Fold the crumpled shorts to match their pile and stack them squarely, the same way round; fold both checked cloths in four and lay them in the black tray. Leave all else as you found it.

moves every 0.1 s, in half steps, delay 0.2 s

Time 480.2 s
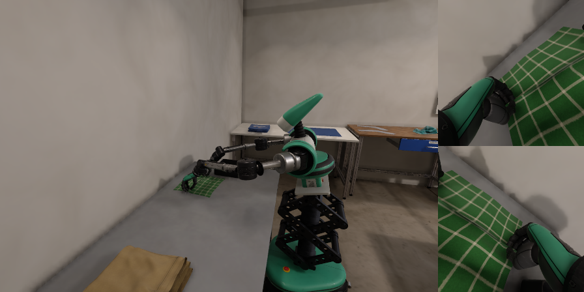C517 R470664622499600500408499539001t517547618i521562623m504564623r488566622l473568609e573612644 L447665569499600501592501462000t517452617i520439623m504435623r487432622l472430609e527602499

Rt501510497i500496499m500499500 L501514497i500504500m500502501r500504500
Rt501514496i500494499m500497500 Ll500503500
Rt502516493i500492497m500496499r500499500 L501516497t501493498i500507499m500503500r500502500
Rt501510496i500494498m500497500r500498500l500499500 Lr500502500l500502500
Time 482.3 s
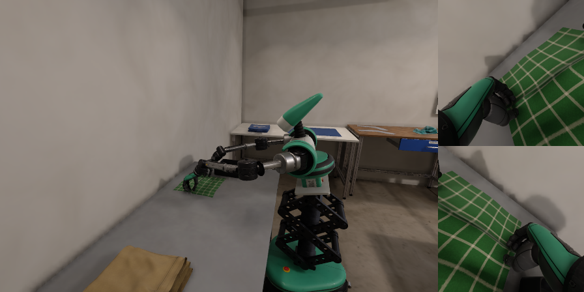C517 R471663622498600501408498539020t515530624i521565625m504565625r488565622l472566609e574613646 L448665569498600501592502462018t515469624i521436626m504436625r487438621l472434609e528602497

R507502497t500497500i500502500m500503500r500503500l500503500 L509504494t500507500i501495499m500496500r500497500l500497500
R507500497t500493500i500506500m500506500r500506500l500507500 L509504494t501512500i500493500m500492500r500492500l500492500
R506500498503500501500t500495500i500503500m500502500r500503500l500503500 L507504497i500498500m500497500r500495500l500496500
R506500498t500492500i500506500m500506500r500506500l500506500 L508504499t501514500i500495501m500494500r500492500l500492500
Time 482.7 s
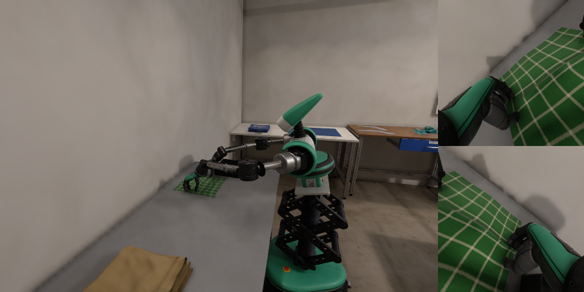C517 R472664621497600501408496539031t515524624i521570625m504571625r488571622l472573609e574613648 L449665568497600501592503462034t515477624i521428625m504428625r487430622l473428609e529602495

R506500498t500495500 L507504497501502502500i500496500m500497500
Rt500495500 Lt501509500
Rt500499500 Lt500505500
L502506499t500502500
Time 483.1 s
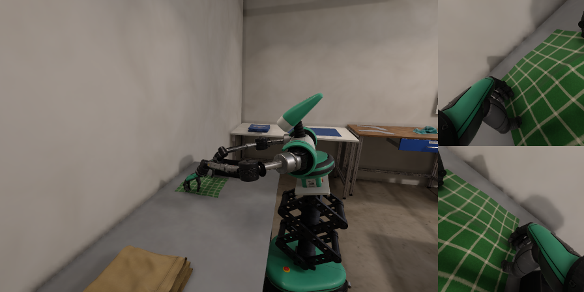C517 R474664621496600502408496539042t515518624i521575625m504575625r488576622l472578610e575613649 L450665568497600501592503461048t515486624i521424625m504423625r487424622l472421609e529602494

Lt500500501
Lt500499501
Lt500498501
Lt500497501
Lt500496500
Lt500495500
R497502499 Lt500494500
hold
Lt500495500
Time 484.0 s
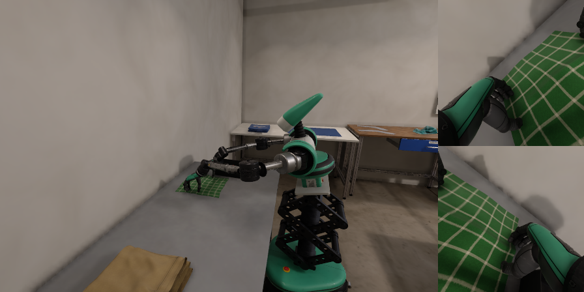C517 R474664621496600502408496539046t515516624i521577625m504577625r488578622l472579610e575613649 L451664567496600501592504461052t515489625i521421625m504422625r487421622l472419609e529602494

Lt501495500
hold
Rt500500501
R500498500 L500502500t501496500
R500494500 L500496500
R498492501 L500490500
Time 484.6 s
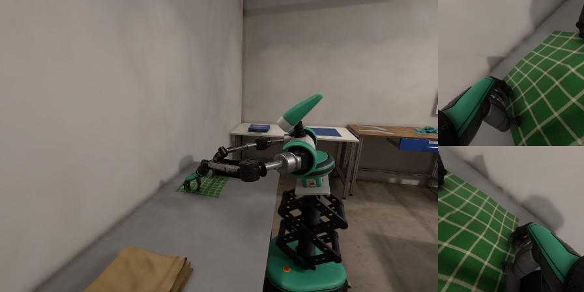C517 R474664621496600502408496539046t515516624i521577625m504577625r488578622l472579610e575613649 L451664567496600501592504461048t515485625i521421625m504422625r487421622l472419609e529602494

R500488500 L500482500t500499500
R502486499 L500480500t500502500
R502486499 L500480500t500503500
R500490500 L500488500
